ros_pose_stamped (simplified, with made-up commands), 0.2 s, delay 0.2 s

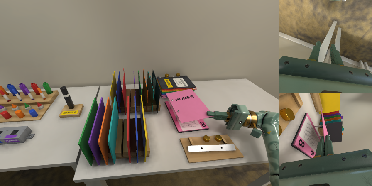R 467 -400 937, 48 87 -12, 1 13 99, 2. L 294 149 662, 19 -22 -96, 8 97 -21, 28. Base. Head -12 37. Camera 171 -19 1337, 78 -17 -61, -21 -98 0
right_pose: {position: {x: 0.4666, y: -0.3997, z: 0.9366}, orientation: {x: 0.168, y: 0.730, z: 0.637, w: 0.184}}
right_gripper: {position: 0.0015}
left_pose: {position: {x: 0.2935, y: 0.1487, z: 0.6618}, orientation: {x: 0.030, y: 0.988, z: -0.109, w: 0.102}}
left_gripper: {position: 0.0285}
base: {forward: 0.0000, left: 0.0000, turn_left: 0.000}
head: {pan: -0.214, tilt: 0.649}

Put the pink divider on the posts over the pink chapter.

right_pose: {position: {x: 0.4671, y: -0.3988, z: 0.9312}, orientation: {x: 0.173, y: 0.740, z: 0.626, w: 0.178}}
right_gripper: {position: 0.0165}
left_pose: {position: {x: 0.2936, y: 0.1489, z: 0.6618}, orientation: {x: 0.030, y: 0.988, z: -0.109, w: 0.102}}
base: {forward: 0.0000, left: 0.0001, turn_left: 0.000}
